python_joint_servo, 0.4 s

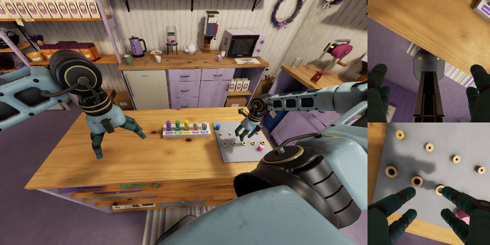R joints 29 112 -67 108 -78 52 -86, 276 -536 99, 0 0 -100, -14 -99 0, 35, tips 18 -26 131, 19 26 131, -19 26 131, -19 -26 131. L joints 104 18 -86 96 -76 97 -11, 409 8 313, 0 0 -100, 0 -100 0, 112, tips 19 66 131, 19 -66 131, -19 -66 131, -19 66 131. Torso joints 834. Head -33 47. Camera 111 -37 637, 57 -37 -73, -54 -84 0
right.servo_j([0.514, 1.963, -1.163, 1.884, -1.369, 0.902, -1.496])
right.gripper.move(0.035)
right.move_thumb(0.018, -0.026, 0.131)
right.move_index(0.019, 0.026, 0.131)
right.move_middle(-0.019, 0.026, 0.131)
right.move_ring(-0.019, -0.026, 0.131)
left.servo_j([1.810, 0.312, -1.502, 1.675, -1.327, 1.690, -0.185])
left.gripper.move(0.112)
left.move_thumb(0.019, 0.066, 0.131)
left.move_index(0.019, -0.066, 0.131)
left.move_middle(-0.019, -0.066, 0.131)
left.move_ring(-0.019, 0.066, 0.131)
torso.move(0.834)
head.move(-0.575, 0.821)

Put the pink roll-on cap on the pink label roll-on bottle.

right.servo_j([0.574, 2.048, -1.464, 1.753, -1.183, 0.736, -2.005])
right.move_ring(-0.019, -0.027, 0.131)
